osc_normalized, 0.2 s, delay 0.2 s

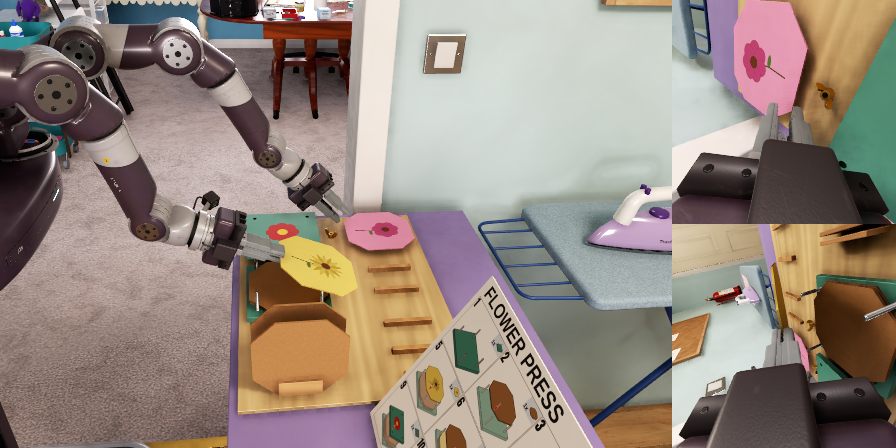R 535 -2 133, 92 4 -38, -38 -1 -92, 2. L 678 264 51, 69 3 -72, -72 -3 -69, 17. Base. Camera 539 -850 739, 10 84 -54, 99 -9 4

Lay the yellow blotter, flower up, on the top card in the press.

[-0.100, 0.062, 0.005, 0.012, -0.010, 0.000, 1.00, 0.000, 0.000, 0.000, 0.000, 0.000, 0.000, 0.65, 0.000, 0.000, 0.000]
